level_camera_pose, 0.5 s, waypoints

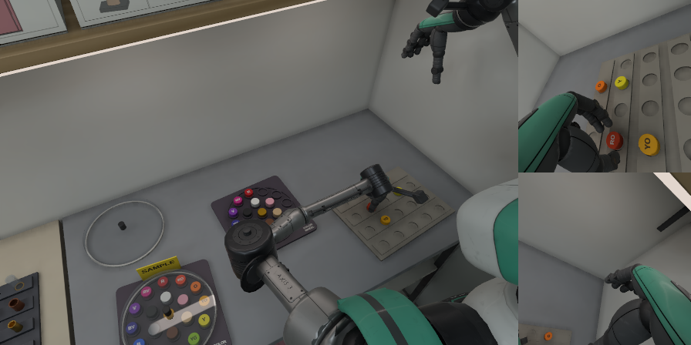R 355 397 689, 0 100 0, -24 0 97, 96, tips 15 -12 123, 21 106 124, 4 106 125, -13 107 122, -28 104 102. L 308 773 589, -1 100 0, -43 0 -90, 34, tips 15 -22 124, 24 -71 125, 6 -71 125, -10 -40 66, -21 -39 60. Base. Camera 821, -2 73 68, 100 3 0
R589599422500600500476500597096t500500500i500500500m500500500r500500500l500500500 L577693397499600500457500410034t500500500i500500500m500500500r500500500l500500500 B500500500

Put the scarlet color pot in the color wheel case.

L577697398499600501457500410034
